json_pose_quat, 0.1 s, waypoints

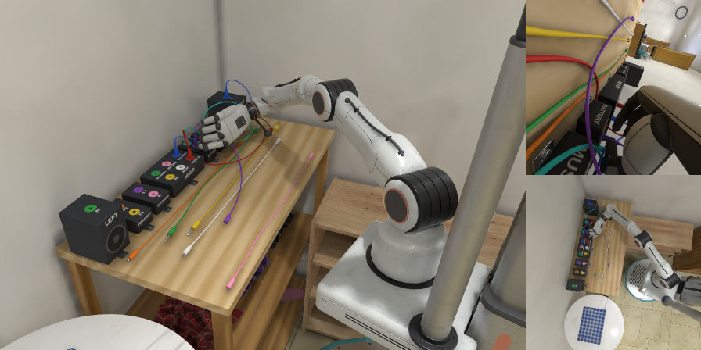R 846 -134 906, 83 41 -37, -44 90 1, 8, tips 25 45 155, 25 88 157, 9 61 103, -14 59 90, -31 56 81. Base. Camera -112 773 1620, 50 -67 -55, -80 -60 1
{"arm": {"position": [0.846, -0.134, 0.906], "rotation": [0.546, -0.184, 0.807, 0.130], "gripper": 0.008, "thumb": [0.025, 0.045, 0.155], "index": [0.025, 0.088, 0.157], "middle": [0.009, 0.061, 0.103], "ring": [-0.014, 0.059, 0.090], "little": [-0.031, 0.056, 0.081]}, "base": [0.000, 0.000, 0.000]}

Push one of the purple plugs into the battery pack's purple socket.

{"arm": {"position": [0.838, -0.142, 0.911], "rotation": [0.550, -0.189, 0.803, 0.130], "gripper": 0.009, "thumb": [0.025, 0.044, 0.155], "index": [0.025, 0.087, 0.157], "middle": [0.009, 0.062, 0.105], "ring": [-0.014, 0.059, 0.091], "little": [-0.031, 0.056, 0.082]}}
